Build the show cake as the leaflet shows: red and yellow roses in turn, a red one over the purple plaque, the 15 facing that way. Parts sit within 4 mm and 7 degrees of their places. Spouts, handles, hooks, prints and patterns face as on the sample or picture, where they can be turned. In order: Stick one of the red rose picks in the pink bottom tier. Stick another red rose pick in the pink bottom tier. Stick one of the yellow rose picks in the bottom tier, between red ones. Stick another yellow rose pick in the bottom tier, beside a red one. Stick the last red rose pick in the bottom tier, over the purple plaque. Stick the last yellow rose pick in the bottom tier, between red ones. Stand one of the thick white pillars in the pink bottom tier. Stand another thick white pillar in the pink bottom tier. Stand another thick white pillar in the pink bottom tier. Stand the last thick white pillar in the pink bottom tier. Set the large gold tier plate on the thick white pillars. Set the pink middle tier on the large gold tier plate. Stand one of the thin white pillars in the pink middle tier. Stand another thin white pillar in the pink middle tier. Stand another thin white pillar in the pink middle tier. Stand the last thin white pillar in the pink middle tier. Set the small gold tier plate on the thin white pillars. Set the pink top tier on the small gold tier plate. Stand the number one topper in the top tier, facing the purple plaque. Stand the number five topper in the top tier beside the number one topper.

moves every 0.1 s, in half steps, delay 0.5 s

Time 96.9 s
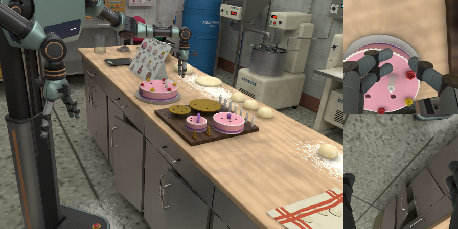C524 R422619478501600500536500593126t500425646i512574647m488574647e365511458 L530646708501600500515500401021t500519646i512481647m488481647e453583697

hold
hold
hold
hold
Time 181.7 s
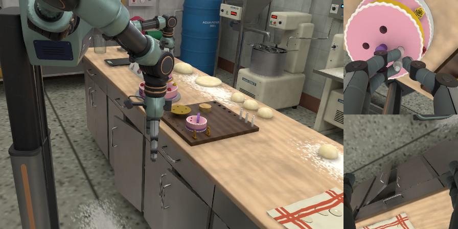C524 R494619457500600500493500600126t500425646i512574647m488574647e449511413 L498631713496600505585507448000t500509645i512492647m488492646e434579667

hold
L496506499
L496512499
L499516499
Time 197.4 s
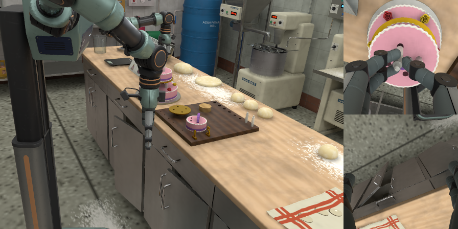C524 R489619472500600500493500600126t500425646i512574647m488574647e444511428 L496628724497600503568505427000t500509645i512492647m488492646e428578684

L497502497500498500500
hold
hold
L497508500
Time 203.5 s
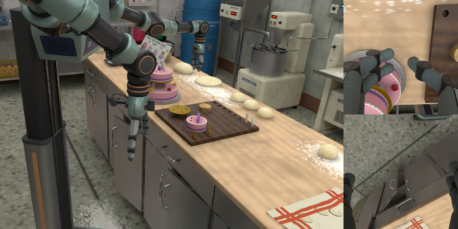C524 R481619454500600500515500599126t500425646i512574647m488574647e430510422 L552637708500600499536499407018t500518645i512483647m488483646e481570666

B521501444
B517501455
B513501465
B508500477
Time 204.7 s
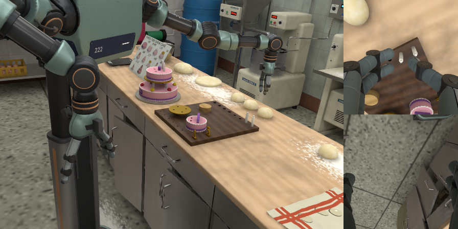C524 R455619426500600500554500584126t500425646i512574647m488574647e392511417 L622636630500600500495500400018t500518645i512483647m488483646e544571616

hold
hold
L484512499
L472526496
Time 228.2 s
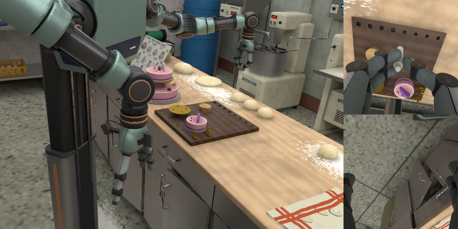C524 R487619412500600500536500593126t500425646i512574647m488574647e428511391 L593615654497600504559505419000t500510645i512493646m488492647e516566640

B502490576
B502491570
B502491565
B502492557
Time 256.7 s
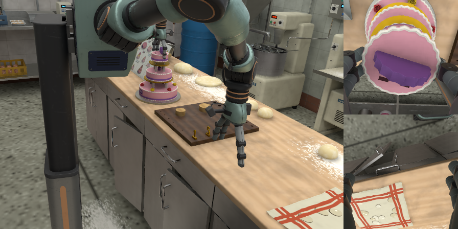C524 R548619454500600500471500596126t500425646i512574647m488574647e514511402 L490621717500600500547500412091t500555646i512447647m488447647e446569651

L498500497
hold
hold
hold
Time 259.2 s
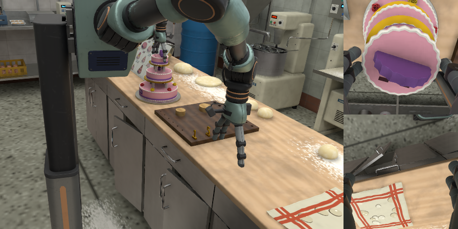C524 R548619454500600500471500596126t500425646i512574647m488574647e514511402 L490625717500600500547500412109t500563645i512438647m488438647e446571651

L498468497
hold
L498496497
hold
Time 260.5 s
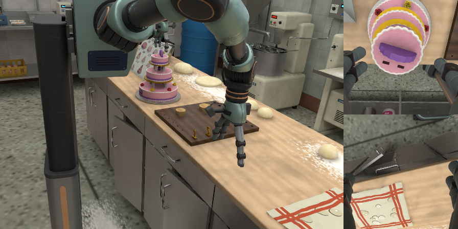C524 R548619454500600500471500596126t500425646i512574647m488574647e514511402 L496610714500600501539501408089t500553645i512448647m488447647e450568651

L542546412506534501500t500491500i500512500m500512500
L537550411506534498500t500491500i500512500m500512500
L528552410506534498500t500489500i500512500m500513500
L521556410504536499500t500488500i500513500m500513500
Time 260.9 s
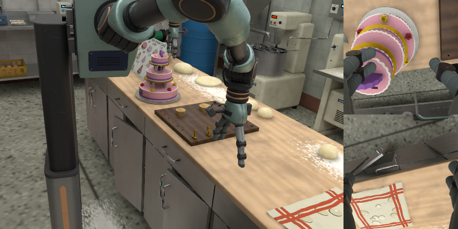C524 R548619454500600500471500596126t500425646i512574647m488574647e514511402 L509615702499600505519505402073t500549646i512459647m488458647e452575648

L514558411504536499500t500488500i500506500m500506500
L508562412506534498500t500488500i500506500m500506500
L501566413505534496500t500488500
L495568419505534496500t500495498i500506498m500507498
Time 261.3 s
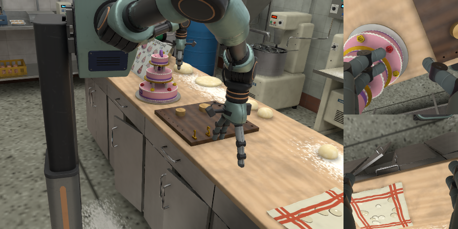C524 R548619454500600500471500596126t500425646i512574647m488574647e514511402 L519626683501599511493511401049t500538646i512473647m488472647e451587641

L490570425505534496500t500497500i500501500m500502500
L487572435505532496500t500496499i500503499m500504499
L488562457503524498500t500489497i500507498m500507498
L489550471502518499500t500500501i500499500m500500499
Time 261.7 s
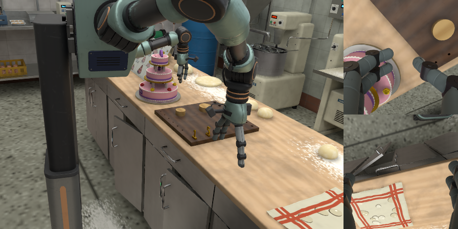C524 R548619454500600500471500596126t500425646i512574647m488574647e514511402 L522640663505599515467515407025t500524646i512483647m488482647e446599632

L493526488502510499500t500501501m500497501
hold
Lm500497501
hold
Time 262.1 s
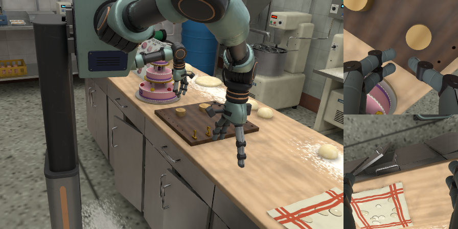C524 R548619454500600500471500596126t500425646i512574647m488574647e514511402 L520656648511598516446520419015t500518645i512486646m488486646e438609620

hold
hold
hold
L497500502
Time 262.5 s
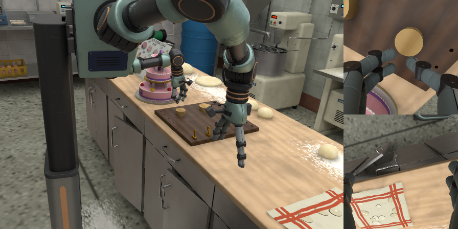C524 R548619454500600500471500596126t500425646i512574647m488574647e514511402 L520661646513598516440521422014t500516645i512485646m488485647e436611616

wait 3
B498499496
B492496485
B483491470
B475487456
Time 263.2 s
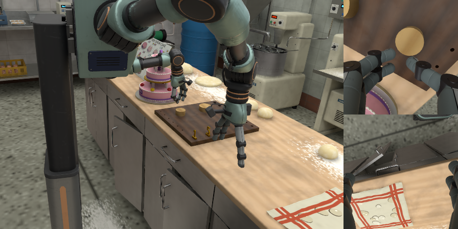C524 R548619454500600500471500596126t500425646i512574647m488574647e514511402 L519661646513598516441521422015t500516645i512485646m488484647e435611616

B468484443
B464482436
B462481432
B463482433
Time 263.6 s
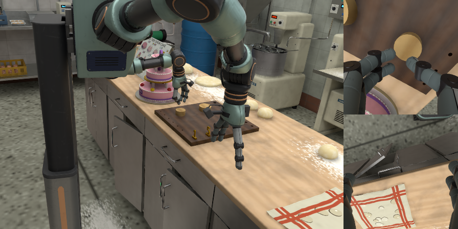C524 R545619450499600500474500597126t500425646i512574647m488574647e510511400 L522662643513598516438520424015t500516645i512485646m488484647e436611615

B465483437
B470485445
B477489458
B485493471
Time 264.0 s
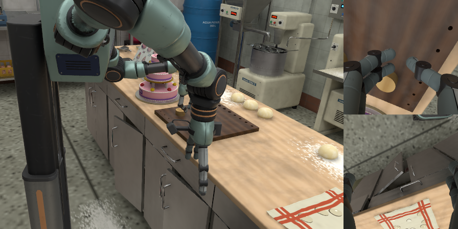C524 R519619420500600500492500600126t500425646i512574647m488574647e479512378 L530661613516598514426521436015t500516645i512485646m488484647e441611604

B494497488
hold
hold
hold
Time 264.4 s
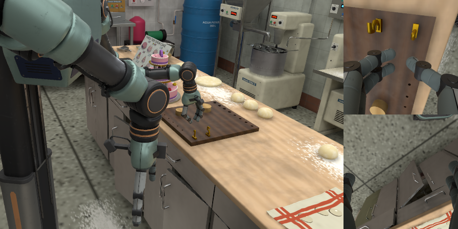C524 R488619396500600500510500599126t500425646i512574647m488574647e441511362 L534661584518598511416521451015t500516645i512485646m488484647e446611590

hold
hold
hold
hold
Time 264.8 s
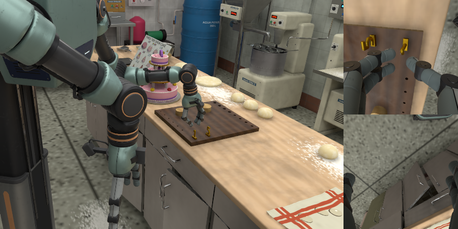C524 R482619392500600500514500599126t500425646i512574647m488574647e430510360 L535661579518598510414521454015t500516645i512485646m488484647e447611586

hold
hold
L499510502
L497520501
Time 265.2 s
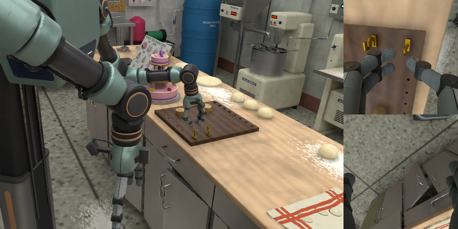C524 R482619393500600500514500599126t500425646i512574647m488574647e429511359 L535661579518598510414521454015t500516645i512485646m488484647e446611587

L498528499
L498532499
L498528499
L499522502
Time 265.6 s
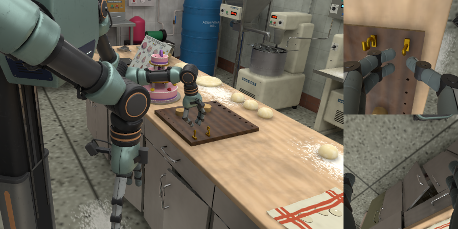C524 R483619392500600500514500599126t500425646i512574647m488574647e430511359 L535661579518598510414521454015t500516645i512485646m488484647e446611587

L499510502
hold
hold
hold
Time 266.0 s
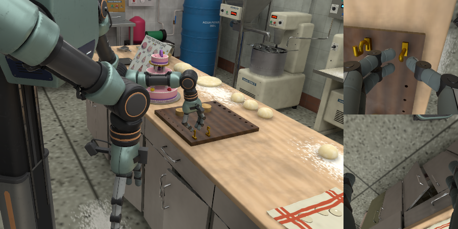C524 R482619392500600500514500599126t500425646i512574647m488574647e429511359 L535668579518598510414521454015t500516645i512485646m488484647e446613584

L497498501
Lt500497500i500503500m500504500
Lt500496500i500504500m500505500
Lt500496500m500505500
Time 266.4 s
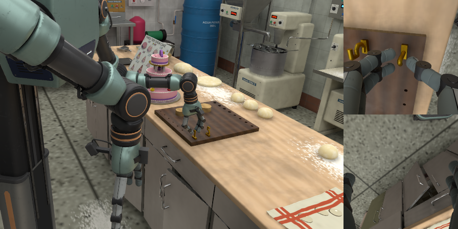C524 R482619392500600500514500599126t500425646i512574647m488574647e430511359 L535670579518598510414521454015t500516645i512485646m488484647e446613583

Lt500496500i500504500m500505500
Lt500496500i500504500m500505500
Lt500496500i500504500m500505500
Lt500496500i500504500m500505499
Lt500501500i500504500m500500499
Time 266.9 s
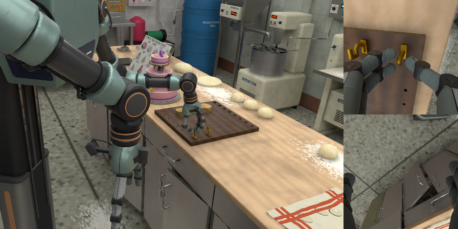C524 R482619392500600500514500599126t500425646i512574647m488574647e430511359 L535670579518598510414521454011t500514645i512487646m488487647e446613583

Lt500498499i500501500m500503499
Lt500494497i500503498m500505498
Lt500492497i500503498m500507498
Lm500506498
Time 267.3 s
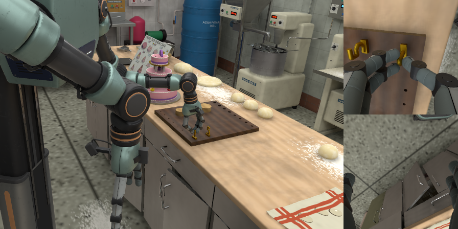C524 R482619392500600500514500599126t500425646i512574647m488574647e430511359 L535670579518598510414521454002t500510645i512491646m488492647e446613583

hold
hold
Li500504498
hold
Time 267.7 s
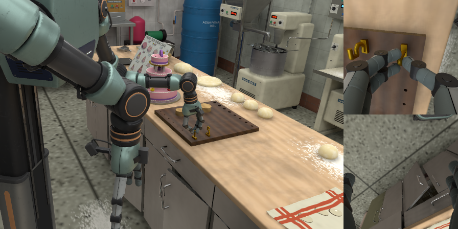C524 R482619392500600500514500599126t500425646i512574647m488574647e430511359 L535670579518598510414521454000t500510645i512493647m488493647e446613583

L499496502
L499484502
L499468502500502500500
L500448504500508500500
L504432509500514500500
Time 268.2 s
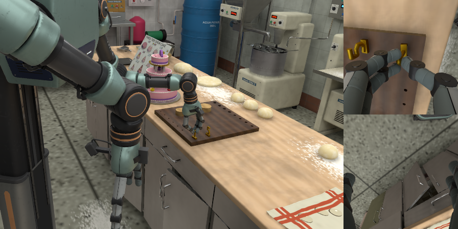C524 R482619392500600500514500599126t500425646i512574647m488574647e430511359 L535670579518598510414521454000t500509645i512493646m488493647e446613583

L510416515500520500500
L515406522500524500500
L521400528500524500500
L525402533500524500500
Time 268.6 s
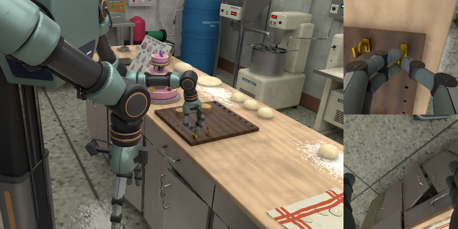C524 R482619392500600500514500599126t500425646i512574647m488574647e430511359 L536667579518598510414521454000t500509645i512493646m488493647e446613584

L531404538500526500500
L534410542500526500500
L537414544500526500500
L540414548500526500500
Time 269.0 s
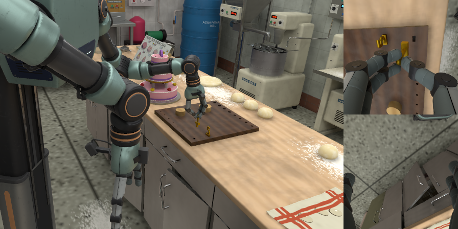C524 R482619392500600500514500599126t500425646i512574647m488574647e429511359 L538649582520598507408521467000t500508645i512493646m488493647e450606594

L541422550500524500500
L544426552500524500500
L549430555501526498500
L552436559503526499500
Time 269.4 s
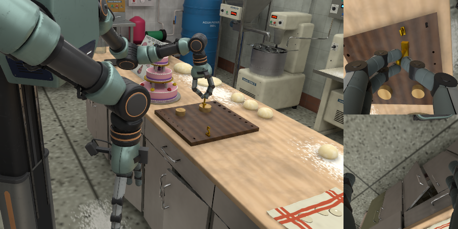C524 R482619393500600500514500599126t500425646i512574647m488574647e430511359 L545629590521598503403521485000t500508645i512493646m488493647e458595604

L552446562503524499500
L552454562501522498500t500493497m500507497
L544470552501518498500t500492496i500505498m500508496
L533484539503514499500
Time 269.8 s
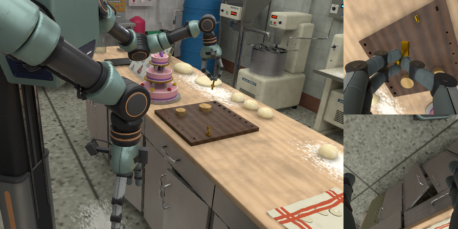C524 R482619393500600500514500599126t500425646i512574647m488574647e429511359 L555611601520598498402521504000t500508645i512493646m488493647e470585606

L518492521
L503496506503502499500i500506498
Lt500496499i500504499m500502500
Lt500498500i500502500
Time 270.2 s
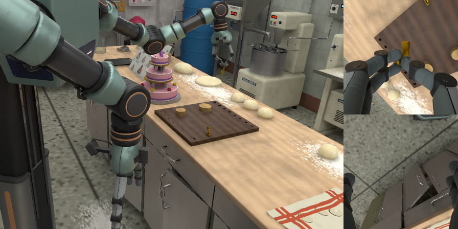C524 R482619393500600500514500599126t500425646i512574647m488574647e429511359 L567600614520598494405521522000t500508645i512493646m488493647e484575600

Lt500497499i500502499m500503499
Lt500495497i500504498m500505498
L497500498t500494497i500505498
Lm500505498
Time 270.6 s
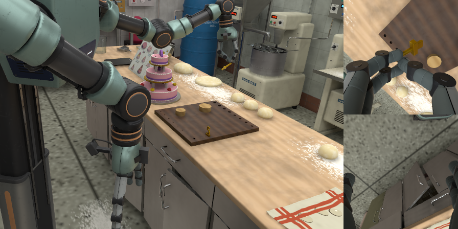C524 R483619393500600500514500599126t500425646i512574647m488574647e429511359 L572598620520598494406521528000t500504643i512495645m488498644e490568597

L497498498
Lt500497499i500502499m500503499
Lt500501501i500499501m500500501
hold
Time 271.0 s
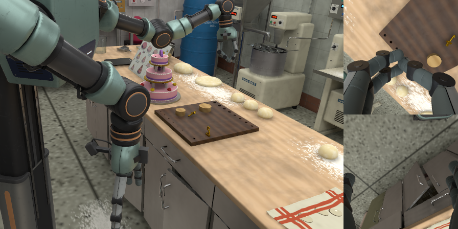C524 R482619393500600500514500599126t500425646i512574647m488574647e429511359 L572598620520598494406521529000t500504644i512496645m488498645e490568597

B500502504
Lt500499500i500501500 B498508514
Lm500501499 B496517529
B494525542
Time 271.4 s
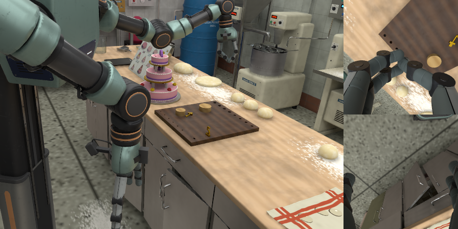C524 R482619393500600500514500599126t500425646i512574647m488574647e429511359 L572598619520598494406521528000t500504644i512496645m488498645e490569597

Lt500498499 B492532554
B490538564
Li500501499 B489541569
Lt500499500 B489541570
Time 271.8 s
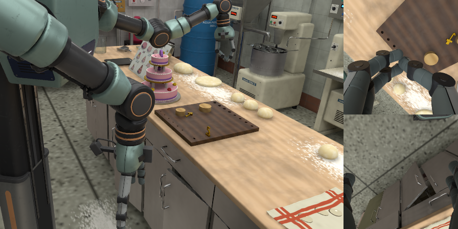C524 R485620396500600501511499599126t500425646i512574647m488574647e432511361 L568597625520598495406521526000t500505645i512495646m488497646e488569600

B490539569
B491536563
L498494489 B492531555
B493525543
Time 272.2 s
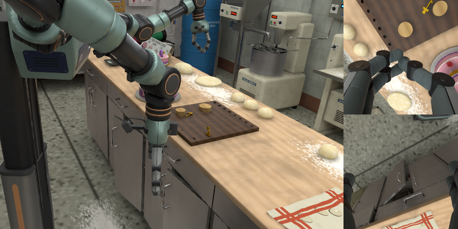C524 R499619428500600500493500600126t500425646i512574647m488574647e450511381 L540598668521598498403521509000t500505644i512495646m488497646e468569626

B496517530
B498508514
hold
hold
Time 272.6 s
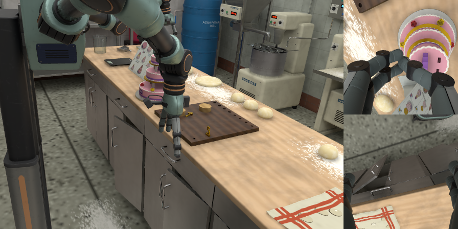C524 R507619466500600500473500596126t500425646i512574647m488574647e470511410 L499598709521598502403521489000t500505645i512495646m488497646e436569654

hold
hold
hold
hold
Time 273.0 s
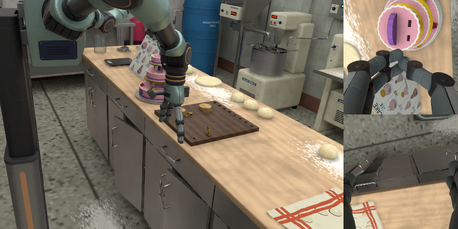C524 R508619480500600499466501594126t500425646i512574647m488574647e477511425 L482598723521598503404521482000t500505645i512495646m488497646e420569664

hold
hold
hold
L498490494501504502500
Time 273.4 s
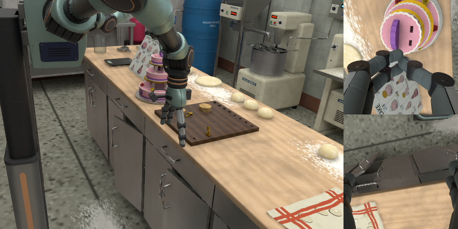C524 R509619478500600500466500594126t500425646i512574647m488574647e477511424 L483597720520598504404521482000t500505645i512495646m488497646e421569663

L498486497499510503500t500502500i500499500m500498500
L497484499499516506500t500508501i500493501m500491501
L498484501499520510500t500514501i500488501m500485501
L498484501500524512500t500513501i500487501m500486501
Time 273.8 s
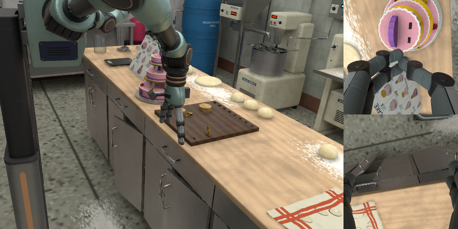C524 R508619479500600500466500594126t500425646i512574647m488574647e477511425 L483598721521598504404521482000t500505645i512495646m488497646e420569664

L499488498500528512500i500491500m500491500
L498502497500532512500
L499516496502532513500
L498520497503528512500
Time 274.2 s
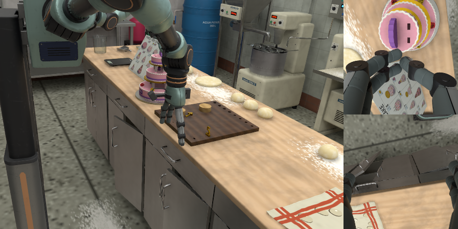C524 R508619479500600500466500594126t500425646i512574647m488574647e477511424 L483595721517598502402517491000t500509645i512492646m488493646e423566664

L499518498502526511500
L497516499503522508500
L496510498503516505500
L496504498502508503500
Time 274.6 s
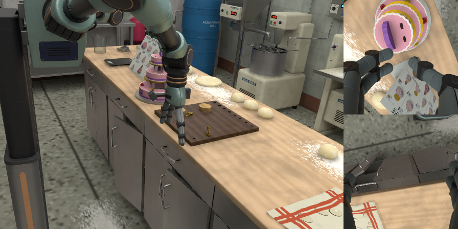C524 R508619479500600500466500594126t500425646i512574647m488574647e477511425 L483595721509600499401509513021t500520646i512481647m488481647e429560662

L498500497
hold
L496498498500500500500
hold
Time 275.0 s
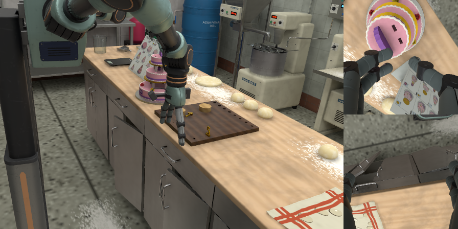C524 R508619479500600500466500594126t500425646i512574647m488574647e476511424 L483599721501600500405501531022t500520646i512481647m488481647e433557660

hold
hold
hold
hold
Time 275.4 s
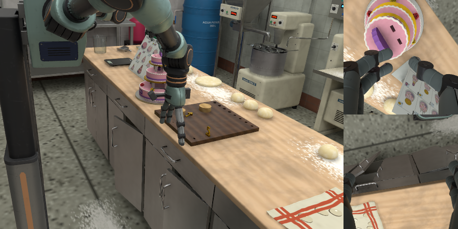C524 R508619479500600500466500594126t500425646i512574647m488574647e476511424 L483600721500600500406500533022t500520646i512481647m488481647e434557660

L496496498
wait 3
B502497498
B506489490
B512478478
B518466468
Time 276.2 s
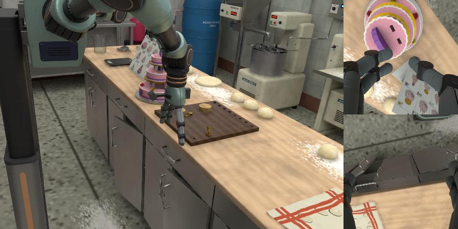C524 R508619479500600500466500594126t500425646i512574647m488574647e476511424 L483600721500600500406500533022t500520646i512481647m488481647e434557660

L509492481 B523456460
B526450454
B527446449
B528445448
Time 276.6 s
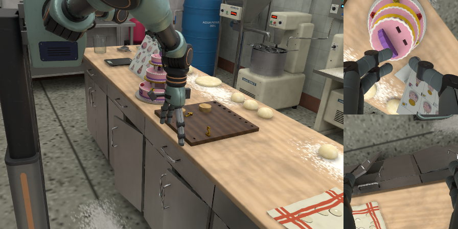C524 R508618475500600499468501595126t500425646i512574647m488574647e477511422 L488600718500600499406501535022t500520646i512481647m488481647e437557658

B526448451
B523453456
B520460462
B515472472
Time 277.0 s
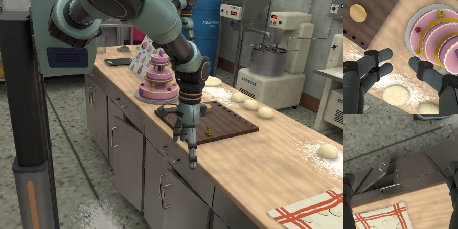C524 R518619444500600500481500598126t500425646i512574647m488574647e478511399 L529600687500600500412500547022t500520646i512481647m488481647e466557638

B509483483
hold
hold
L491502511
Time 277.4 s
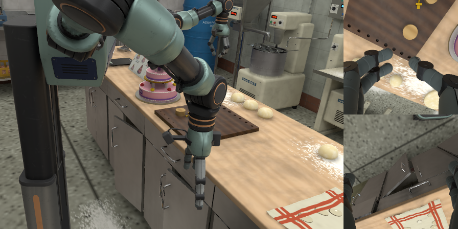C524 R521619409500600500495500600126t500425646i512574647m488574647e474512369 L567599648500600500419500559022t500520646i512481647m488481647e499557608

hold
hold
hold
hold
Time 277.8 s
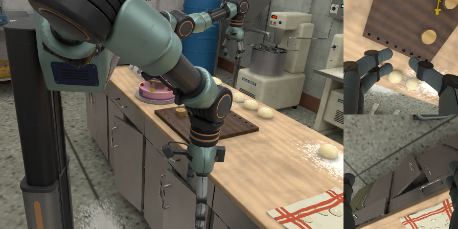C524 R521619398500600501499499600126t500425646i512574647m488574647e472511358 L577599635500600501422499562022t500520646i512481647m488481647e510557595

hold
hold
hold
L486512502
